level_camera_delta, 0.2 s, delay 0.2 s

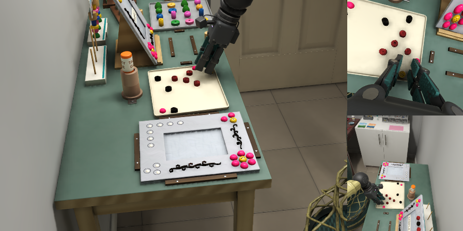R 51 654 1163, -42 91 -1, -2 0 100, 23. Camera 1510, -4 58 81, 100 6 0

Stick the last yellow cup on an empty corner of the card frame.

R500506500
